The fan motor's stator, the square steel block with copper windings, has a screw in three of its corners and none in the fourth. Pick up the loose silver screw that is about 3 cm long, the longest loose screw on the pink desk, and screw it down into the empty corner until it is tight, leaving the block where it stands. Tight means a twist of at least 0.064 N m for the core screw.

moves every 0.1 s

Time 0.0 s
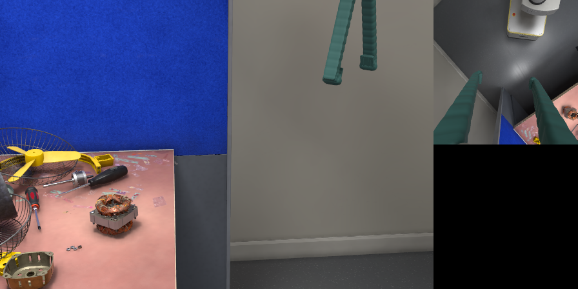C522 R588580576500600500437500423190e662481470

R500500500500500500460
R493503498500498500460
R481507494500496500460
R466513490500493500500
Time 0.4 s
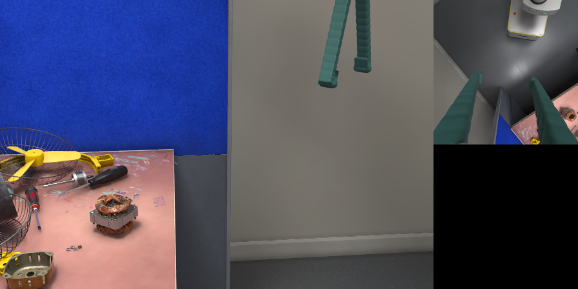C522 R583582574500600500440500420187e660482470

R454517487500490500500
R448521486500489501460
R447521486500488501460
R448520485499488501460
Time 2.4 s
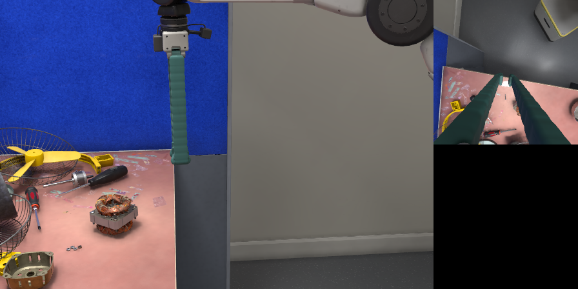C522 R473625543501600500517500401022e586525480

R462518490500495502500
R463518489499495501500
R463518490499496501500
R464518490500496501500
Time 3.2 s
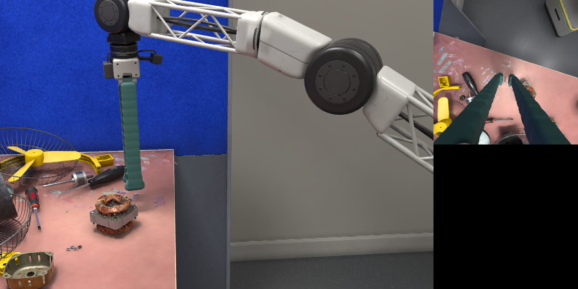C522 R445639535500600500528500404022e560557481

R492504498
hold
R499501500
R500499500500499500500
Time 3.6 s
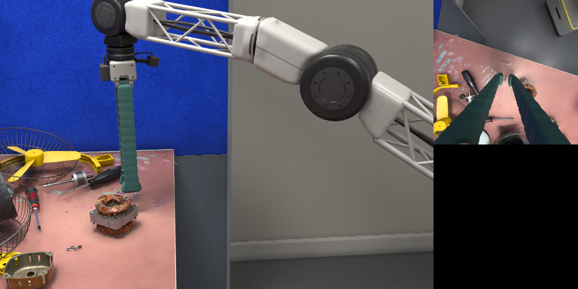C522 R444640535500600500528500404022e558560481

hold
hold
hold
R499502500
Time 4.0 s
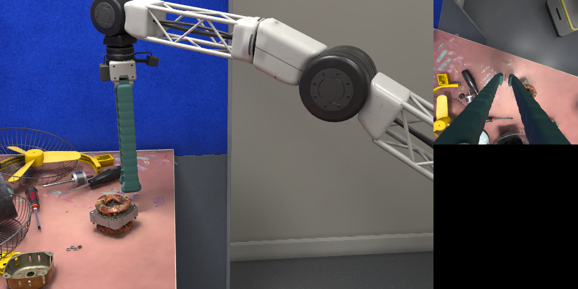C522 R444640535500600500529500404022e558560481

R496511499500499500500
R494521499500497500500
R492525498500496500500
R492524498500496501500
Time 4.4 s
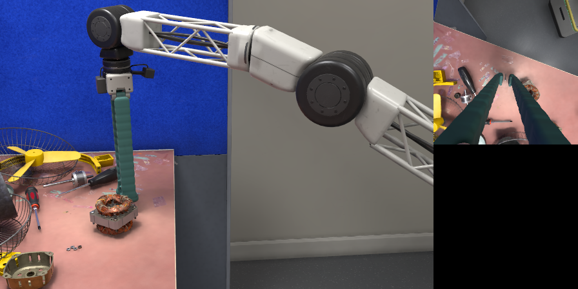C522 R441648534501600500533500406022e557563481

R495519499
R499510500
R500507501500500500500
R500505500
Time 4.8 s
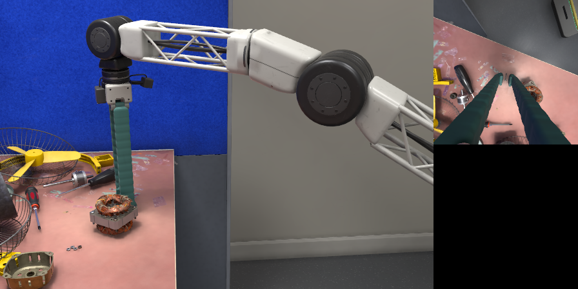C522 R440653534500600500534500406022e557562481

R500505500
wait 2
R500503500
R500503500500500500490
R500502500500500500490
R500502500500500500490
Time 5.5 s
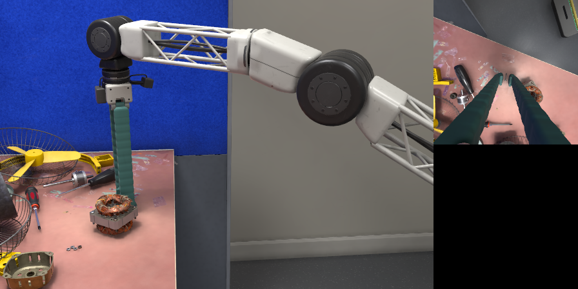C522 R440653534500600500534500406021e557562481

R500502501500500500490
R500502501500500500486
hold
hold
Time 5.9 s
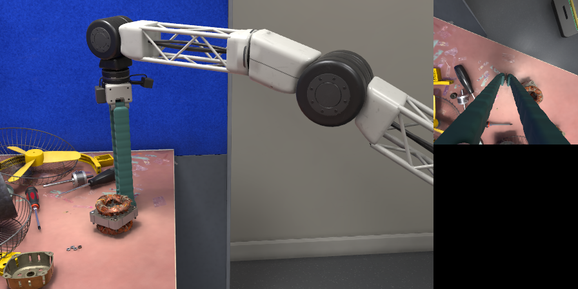C522 R440653534500600500534500406006e557562481

hold
hold
hold
hold
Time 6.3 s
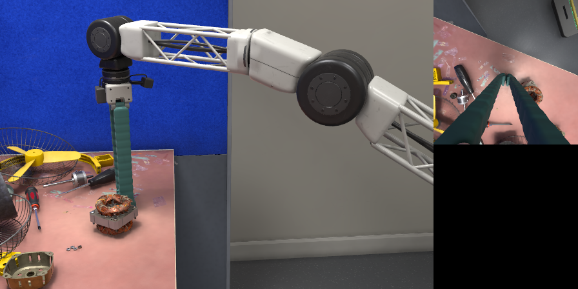C522 R440653534500600500534500406002e557562481

hold
R500503500500513500500
R500503500500526500500
R500503500500531500500
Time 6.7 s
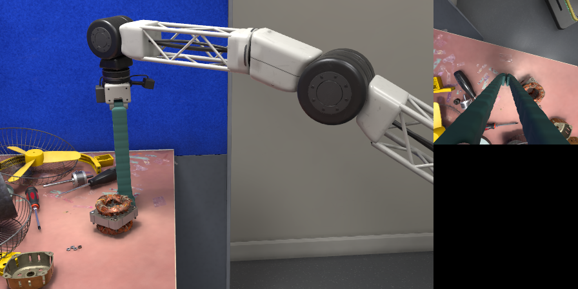C522 R440653534500600500517500401001e557561481

R500503500500532500500
R500503500500532500500
R501503501500532499500
R501503501499532499500
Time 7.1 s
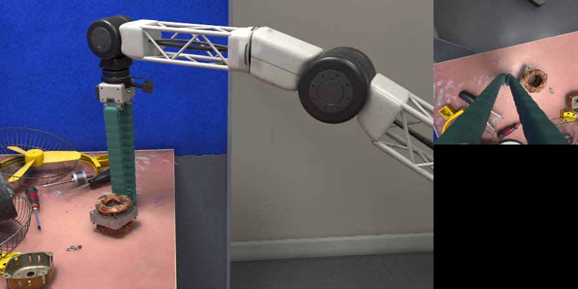C522 R440652533500600500471500404001e557561480

R502504501499531500500
R508504502500529500500
R515504504500529500500
R522505505500534500500
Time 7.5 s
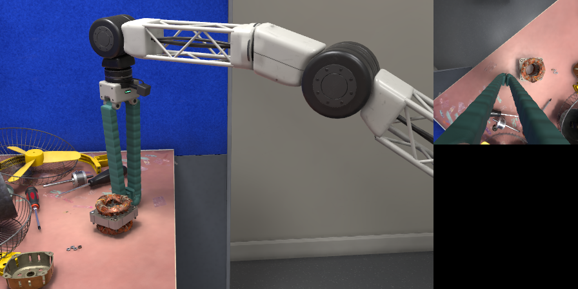C522 R443652534500600501433500426000e560557480

R528505505499539500500
R531505504499541499500
R532505503499539500500
R530506501500529500500
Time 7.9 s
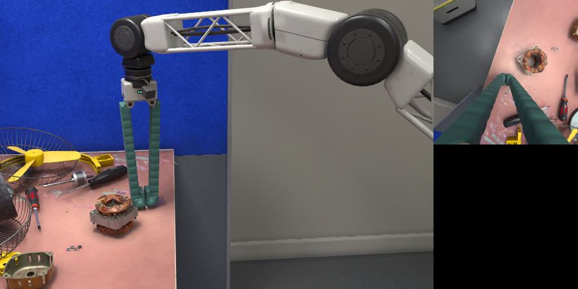C522 R454652536499600500403499474000e571541479

R529505499500517499500
R530505498499512499500
R529505498499510500500
R522505498499507500500
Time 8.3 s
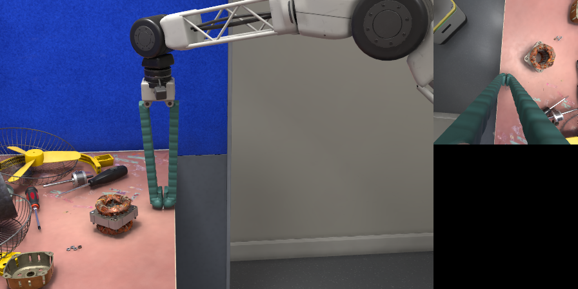C522 R466652535500600500400500495000e580529477

R514505498499504500500
R508505499500503499500
R507505499500502499510
R504505499499501499504
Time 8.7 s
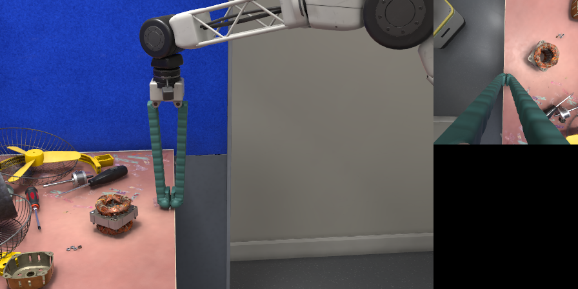C522 R470652535499600501400499500000e583525476

hold
hold
hold
hold
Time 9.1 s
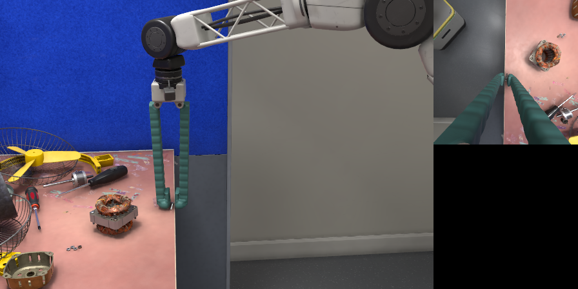C522 R470653535500600500400500500011e583526476

hold
hold
R501501505
R501500511500500501500
R500501512501504507500
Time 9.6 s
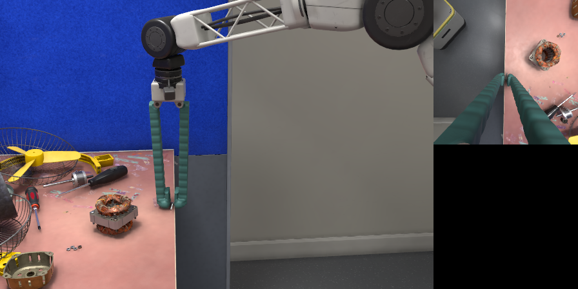C522 R470653536499600500400499500010e584526477

R500502508501508513500
R501503505501508517500
R502503502502505519500
R502503501502504520500
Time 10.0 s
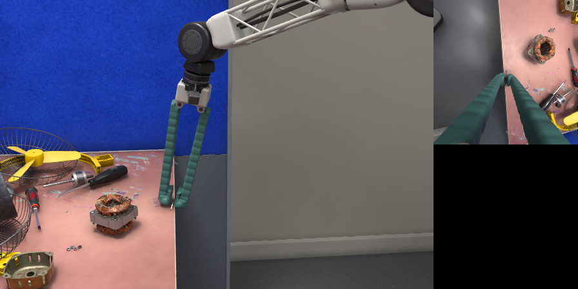C522 R471654538477597503403476510010e601510474

R501503499502504519500
R501502499502504518500
R501502499502504516500
R500502499502503512500
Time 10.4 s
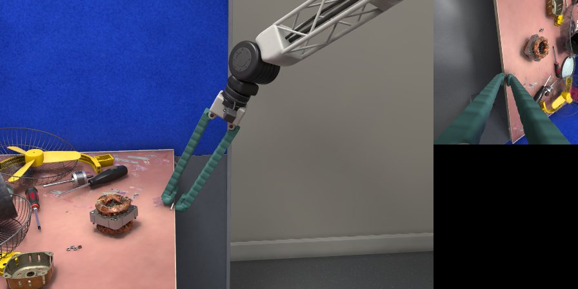C522 R472655539451587508415450514011e617498470

R500502499502502508500
R499501499501501507500
R499501499501501506500
R500501501501501505500
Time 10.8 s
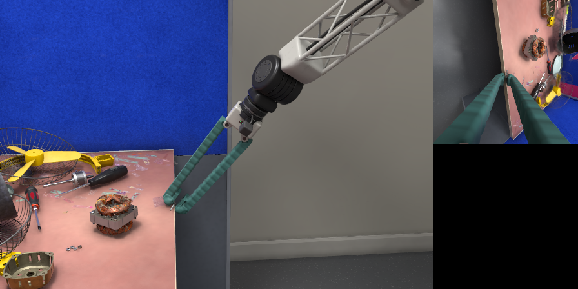C522 R472655538441580511422440515010e621495469

R500501501501501504500
R499501500501501504500
R499500499501501504500
R499500499501501504500
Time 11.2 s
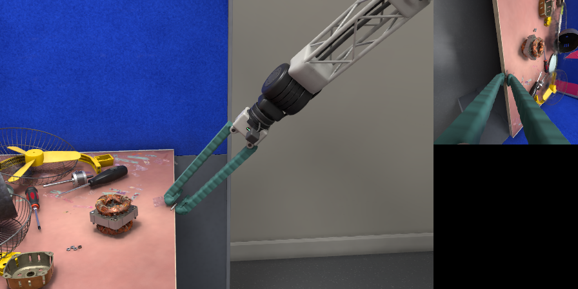C522 R473655538436575513426434515011e623495468

R499501499501501503500
R499501500
R499500500500500501500
R499500500500500501490
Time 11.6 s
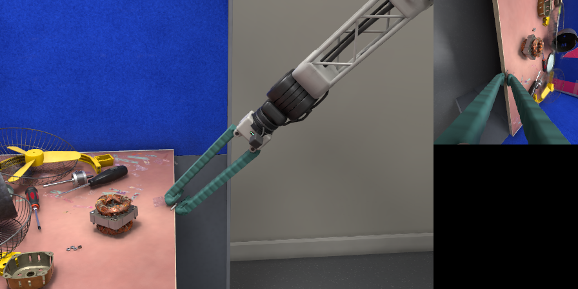C522 R473656538433573514428432515010e623494468

hold
hold
hold
hold
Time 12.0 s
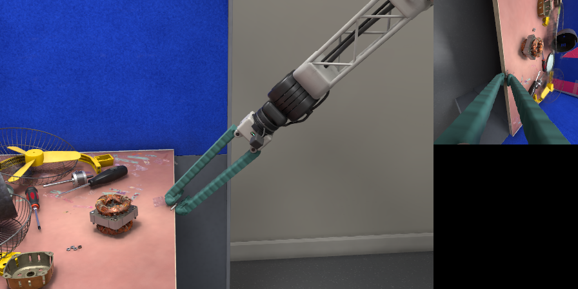C522 R473656538433573514429432515009e623494468

hold
hold
hold
hold
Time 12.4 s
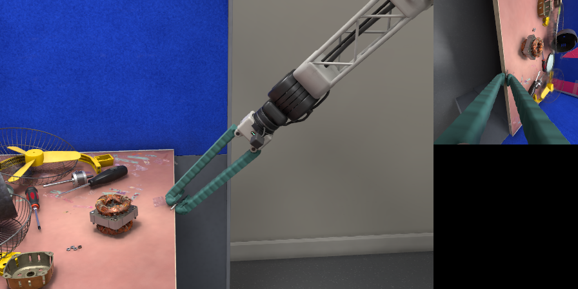C522 R473655538433573514428432515007e623494468

hold
R499498500
R500495500
R500492500
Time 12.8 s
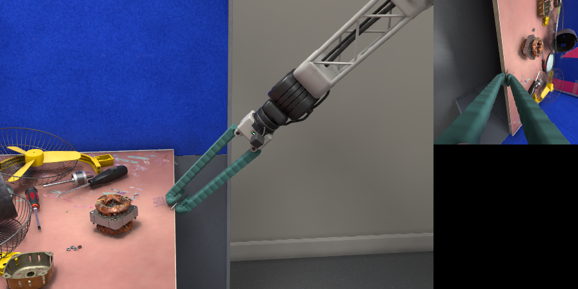C522 R473655538433573514429432515006e624494468

R501491499
R503489499497502498500
R505487499495504497500
R506491499494506496500
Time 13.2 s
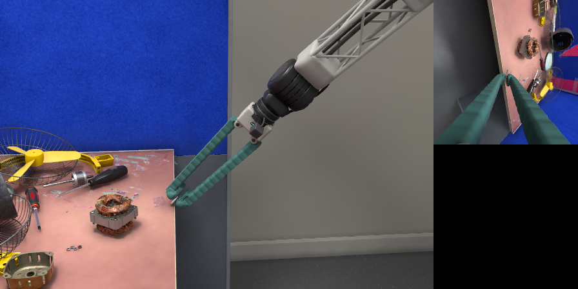C522 R474650538435575513428434520006e626492466

R504496500493507496500
R503499500493508495500
R503499500492509495500
R504500500492510495500
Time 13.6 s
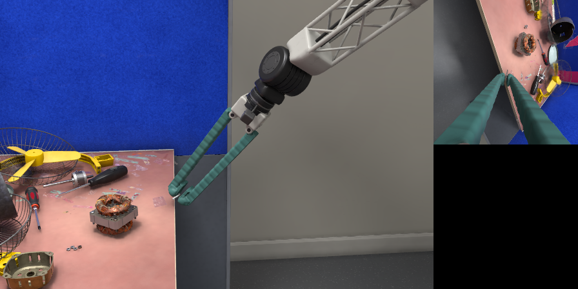C522 R476649538442580512427442535006e626492465

R504502500491511494500
R504503500491512493500
R505503501491512493500
R505502501491514492500
